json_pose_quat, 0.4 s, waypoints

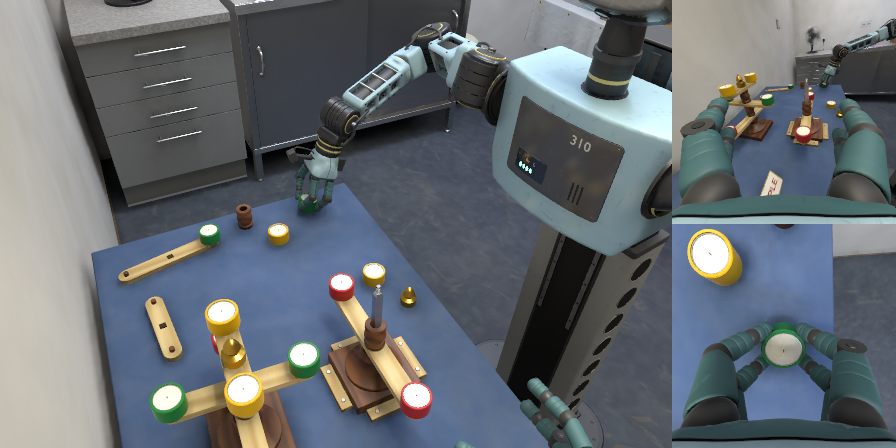R 343 -454 31, 36 -7 -93, -18 -98 0, 21, tips 20 -18 129, 19 19 130, -19 20 130, -19 -21 130. L 497 277 259, 16 -99 -7, -98 -15 -13, 112, tips 19 66 131, 19 -66 131, -19 -66 131, -19 66 131. Base. Camera 802 441 808, -39 -65 -65, -85 52 -1
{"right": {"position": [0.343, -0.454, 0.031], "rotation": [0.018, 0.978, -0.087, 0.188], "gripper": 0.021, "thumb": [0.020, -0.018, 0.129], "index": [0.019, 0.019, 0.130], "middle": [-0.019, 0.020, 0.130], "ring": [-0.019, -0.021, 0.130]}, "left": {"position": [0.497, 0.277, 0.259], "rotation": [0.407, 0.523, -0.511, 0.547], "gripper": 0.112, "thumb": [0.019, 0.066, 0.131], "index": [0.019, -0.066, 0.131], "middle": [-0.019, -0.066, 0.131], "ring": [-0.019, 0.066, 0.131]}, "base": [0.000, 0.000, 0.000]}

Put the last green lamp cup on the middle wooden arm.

{"right": {"position": [0.376, -0.441, 0.101], "rotation": [0.017, 0.978, -0.087, 0.188], "gripper": 0.007, "thumb": [0.018, -0.006, 0.125], "index": [0.019, -0.004, 0.120], "middle": [-0.019, -0.002, 0.121], "ring": [-0.019, 0.003, 0.120]}, "left": {"position": [0.497, 0.277, 0.260]}}
